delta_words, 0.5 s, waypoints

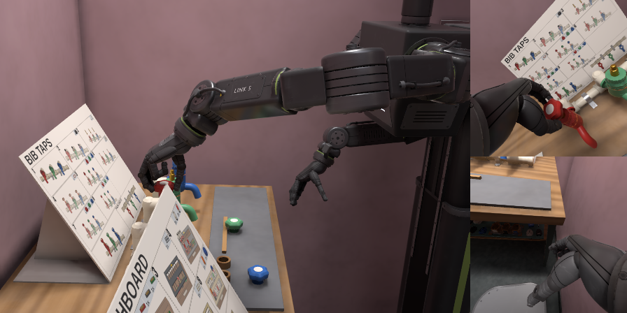R 231 595 1328, 8 84 -53, -88 31 36, 81, tips 13 -10 103, 18 89 104, 3 90 105, -11 90 102, -24 88 86. L -133 387 920, 0 100 0, 100 0 0, 36, tips 12 -15 104, 20 -64 105, 4 -63 105, -9 -36 47, -18 -35 43. Camera 570, 1 33 94, 100 -3 0

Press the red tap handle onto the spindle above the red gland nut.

R right 0 L right 1 up 3 open 15t500509500i500492500m500491500r500502502l500500502
